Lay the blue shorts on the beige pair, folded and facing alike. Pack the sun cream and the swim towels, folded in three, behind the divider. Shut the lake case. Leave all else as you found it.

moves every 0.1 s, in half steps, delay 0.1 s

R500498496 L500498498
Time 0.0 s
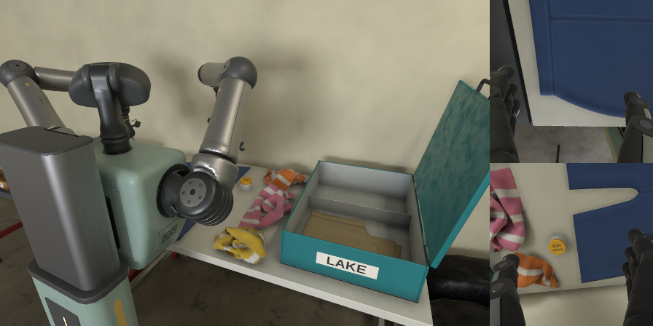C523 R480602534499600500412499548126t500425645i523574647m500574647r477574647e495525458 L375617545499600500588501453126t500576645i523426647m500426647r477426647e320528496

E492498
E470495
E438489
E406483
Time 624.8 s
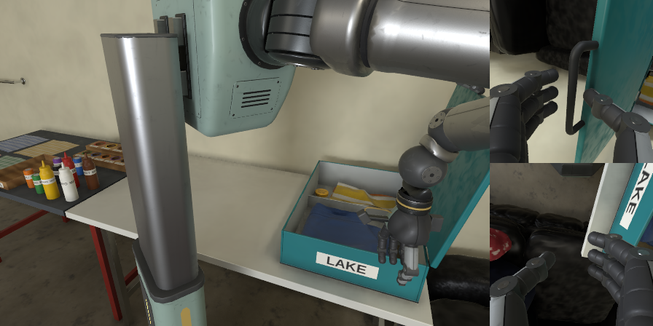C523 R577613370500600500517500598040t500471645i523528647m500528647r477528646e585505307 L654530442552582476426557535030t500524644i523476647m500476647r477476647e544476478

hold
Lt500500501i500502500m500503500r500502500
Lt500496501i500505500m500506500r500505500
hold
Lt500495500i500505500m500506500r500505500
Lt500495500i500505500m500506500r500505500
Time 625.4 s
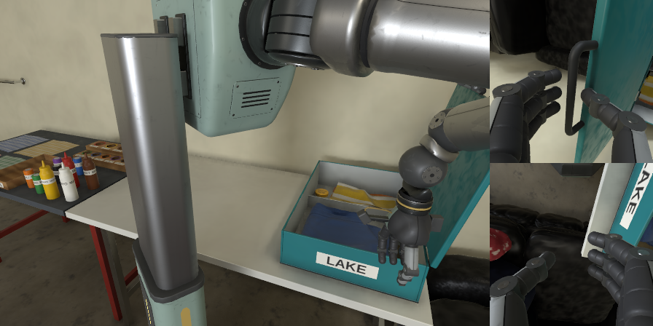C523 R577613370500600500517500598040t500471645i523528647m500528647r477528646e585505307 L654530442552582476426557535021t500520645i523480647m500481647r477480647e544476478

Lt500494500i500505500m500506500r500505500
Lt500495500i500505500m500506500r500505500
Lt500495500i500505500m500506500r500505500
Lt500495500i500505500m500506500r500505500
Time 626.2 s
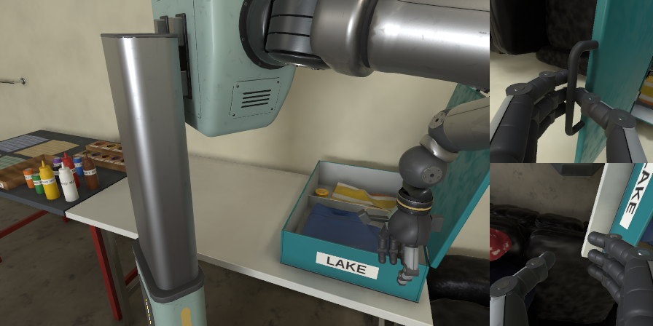C523 R577613370500600500517500598040t500471645i523528647m500528647r477528646e585505307 L654530442552582476426557535000t500510645i523491647m500494647r477491647e544476478

Lt500497498i500501499r500501499
Lt500492496i500502498m500505498r500502498
L496500501t500487494i500504498m500507497r500504498
L496500501t500487494i500504498m500508497r500504498
L496498501i500504498r500504498
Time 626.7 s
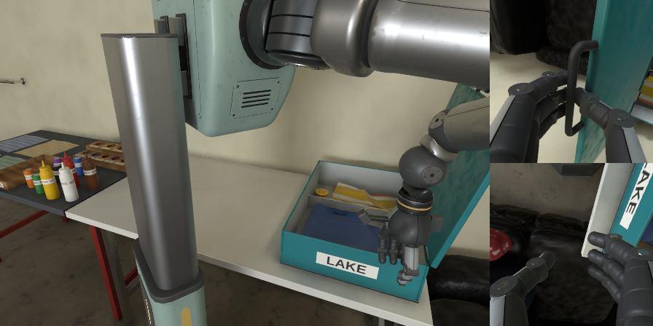C523 R577613370500600500517500598040t500471645i523528647m500528647r477528646e585505307 L654531442552582476425557535000t500508645i523494646m500495647r477494646e544476478

L496498499
L496500499r500503499
L498500499
L498500499i500502500
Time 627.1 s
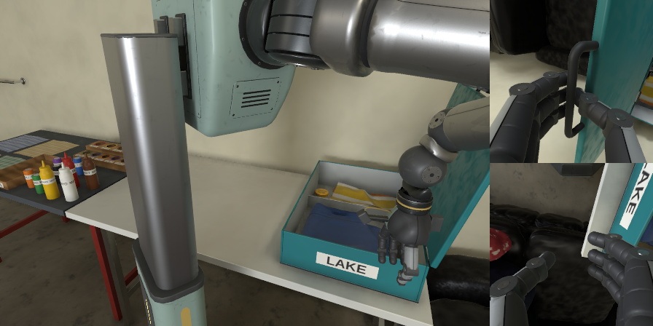C523 R577613370500600500517500598040t500471645i523528647m500528647r477528646e585505307 L655531442552582476426557535000t500507644i523496645m500495647r477496645e544477477

L496500501
L496500501t500489495i500501500m500509496
Li500502499r500501500
hold
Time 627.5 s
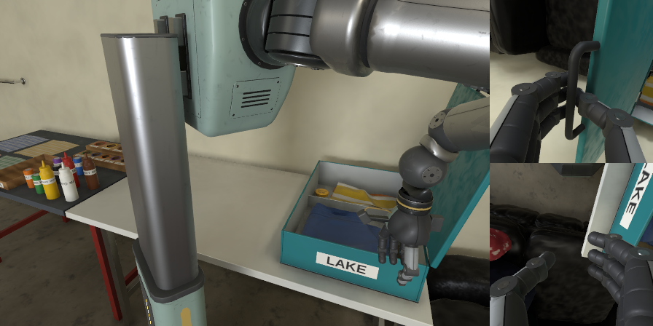C523 R577613370500600500517500598040t500471645i523528647m500528647r477528646e585505307 L655532442552582476426557535000t500506644i523498645m500494647r477498644e544477476

hold
hold
L483498505
L473494509499500497500
L467494514
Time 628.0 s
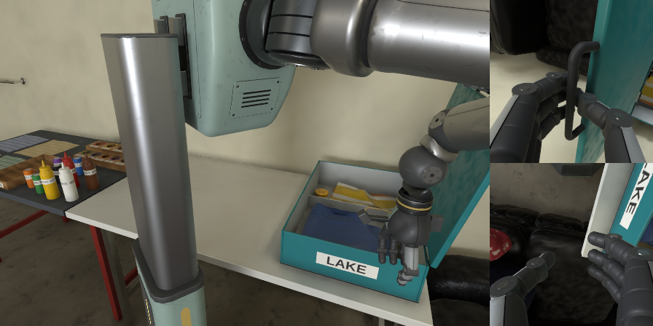C523 R577613370500600500517500598040t500471645i523528647m500528647r477528646e585505307 L655532442552582476426557535000t500506644i523499644m500493648r477499644e544477478

L462492516499500497500t500490495
L460492517499500497500
L460494517497500497500
L457494518
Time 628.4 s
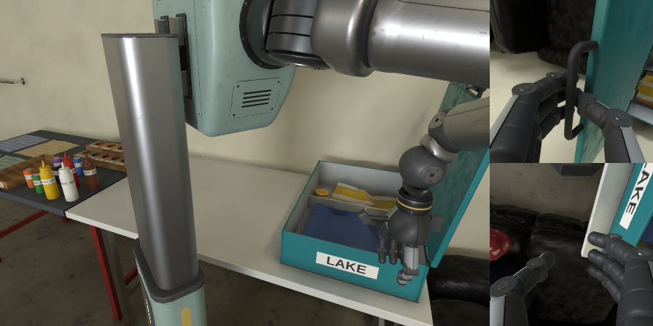C523 R577613370500600500517500598040t500471645i523528647m500528647r477528646e585505307 L648531445554581475427559534000t500505644i523499644m500493648r477499644e541477493

L455494520499500497500e477498551
L452496521499500497500
L449496522497500497500
L449498524
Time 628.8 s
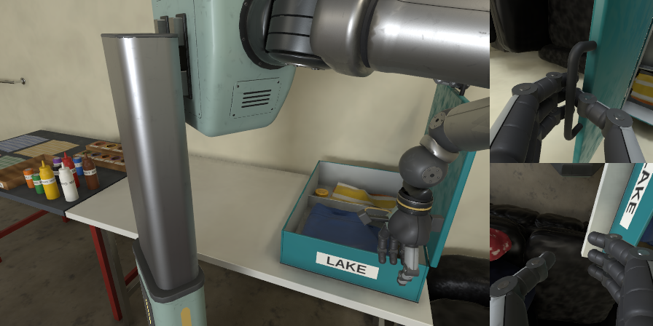C523 R577613370500600500517500598040t500471645i523528647m500528647r477528646e585505307 L639530449556579475428561533000t500505644i523499644m500493648r477499644e535478506

L449502524499502497500
L447502523497502497500
L446504525497500497500
L446506525499500497500
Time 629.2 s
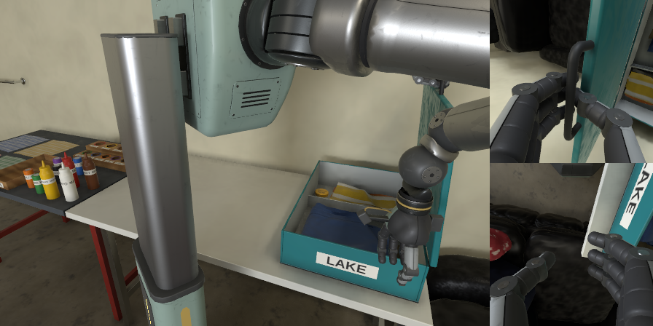C523 R577613370500600500517500598040t500471645i523528647m500528647r477528646e585505307 L628531454558577473430564532000t500505644i523499644m500493648r477499644e528481518

L444508524499500497500
L444510524498500495500e458512544
L447512523
L447514523497500497500
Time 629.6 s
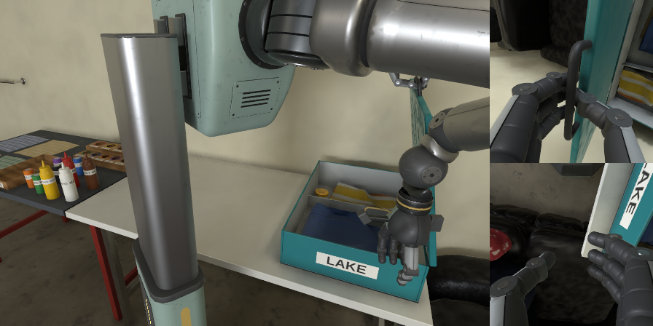C523 R577613370500600500517500598040t500471645i523528647m500528647r477528646e585505307 L617533460560575472432566531000t500505644i523499644m500493648r477499644e519484529

L447516523497500497500
L449516524499500496500t500490495m500511496
L451518523499500496500
L454518522497500497500
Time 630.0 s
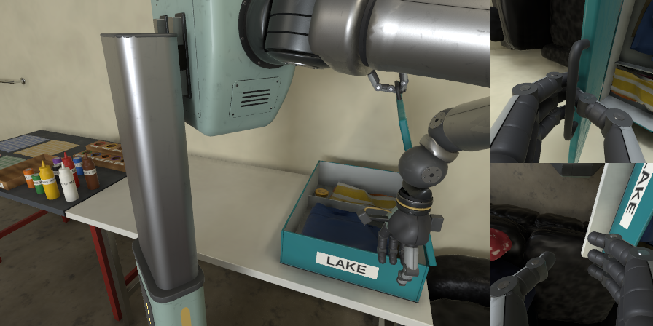C523 R577613370500600500517500598040t500471645i523528647m500528647r477528646e585505307 L606537465563573472434569530000t500505644i523499644m500493648r477499644e509488537

L455518520497502497500
L456518520
L459520519499500497500
L462520518t500496498i500498501m500508497r500498501
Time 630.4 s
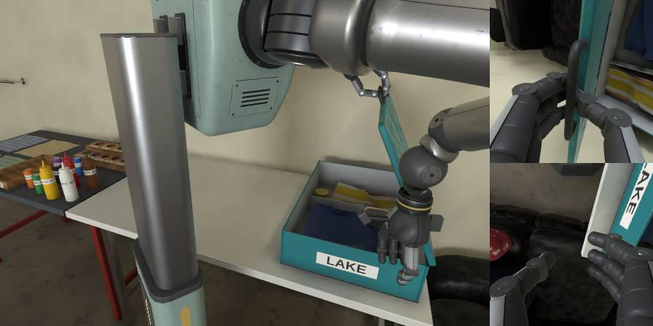C523 R577613370500600500517500598040t500471645i523528647m500528647r477528646e585505307 L597541469564571470436571530000t500505644i523499644m500492648r477499644e499493543

L467518516499500497500t500501500i500496502m500506498r500496502
L469518514499500497500m500505498e465510515
L470516512499500497500
L475514510499500497500
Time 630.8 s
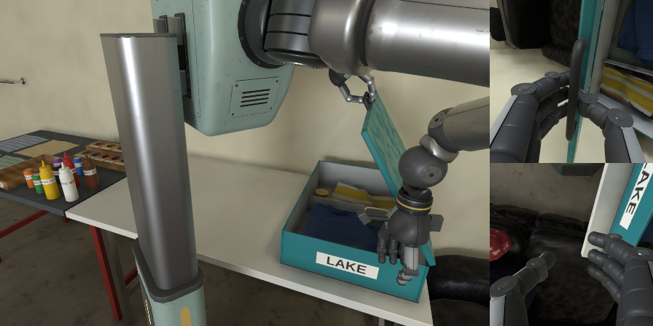C523 R577613370500600500517500598040t500471645i523528647m500528647r477528646e585505307 L589546472566569470437572529000t500507644i523496645m500493648r477496646e490496547

L480512508
L485506505
hold
hold
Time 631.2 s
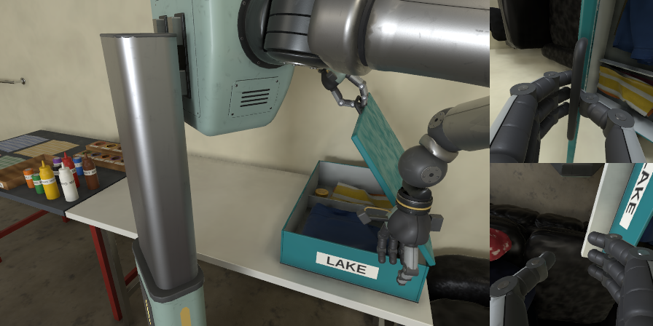C523 R577613370500600500517501598040t500471645i523528647m500528647r477528646e585505307 L585548474566568469438573528000t500508644i523496646m500494648r477495646e485498549

hold
hold
L498498499
L500498500t500497499
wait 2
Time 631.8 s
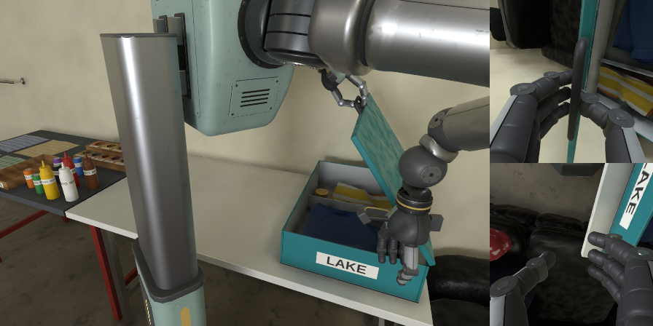C523 R577613370500600500517500598040t500471645i523528647m500528647r477528646e585505307 L586548474566568469438573528000t500508645i523496646m500494648r477495646e485498549

hold
L488504504499500497500
L478514509
L472520513499500497500
L470524512
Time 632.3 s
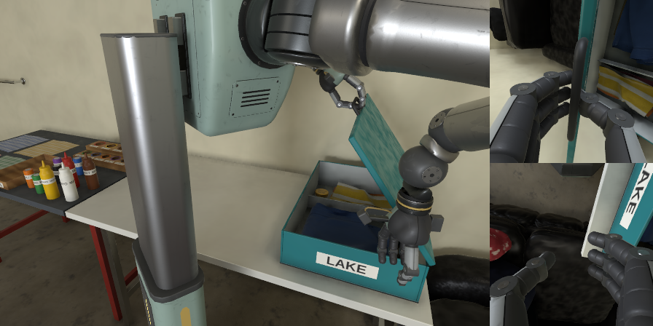C523 R577613370500600500517500598040t500471645i523528647m500528647r477528646e585505307 L584550475567567469439574528000t500508645i523495646m500494648r477495646e482500549

L467528514499500497500
L465532515498500495500
L464536517
L462540516499500497500
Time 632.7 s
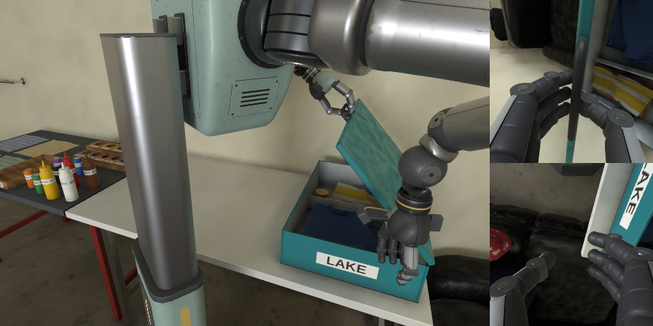C523 R577613370500600500517500598040t500471645i523528647m500528647r477528646e585505307 L577556478569565468441576527000t500507644i523495646m500493648r477495646e472504551

L462544516498500495500
L462546516498500495500t500498499
L464548517498500495500
L464550517498500495500
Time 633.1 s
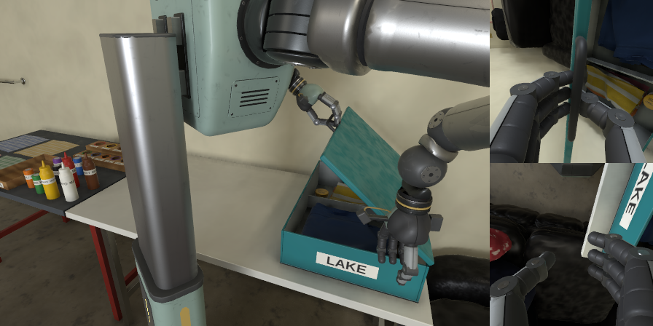C523 R577613371500600500517500598040t500471645i523528647m500528647r477528646e585505307 L569566482571563467443578526000t500507644i523495646m500493648r477495646e459509551

L465554515498500495500t500496498m500505498r500500499
L465556515498500495500t500491496i500503499m500508497r500503499
L465558515t500488494i500504498m500510496r500504498e468508495
L470558512497500497500e479510494
